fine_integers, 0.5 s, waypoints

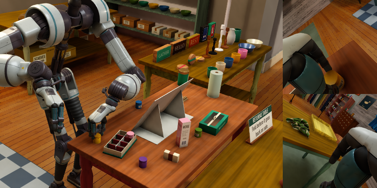R 614 -608 253, 27 -21 -94, 88 -35 33, 30, tips 21 23 153, 22 93 155, 8 54 93. L 557 -306 47, 0 -3 -100, 7 100 -3, 19, tips 21 -30 153, 23 -83 154, 9 -54 91. Base. Camera 1599 -1420 1039, -52 73 -44, 80 60 6
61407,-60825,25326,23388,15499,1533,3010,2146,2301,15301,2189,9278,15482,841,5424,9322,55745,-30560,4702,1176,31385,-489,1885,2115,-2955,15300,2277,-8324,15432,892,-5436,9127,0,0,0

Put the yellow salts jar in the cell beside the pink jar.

61379,-60825,25363,23388,15499,1533,3016,2130,2228,15313,2177,9298,15483,882,5426,9321,55840,-30529,6990,1176,31385,-491,385,2303,-4091,15116,2468,-7270,15256,896,-5414,8345,10,-16,-1
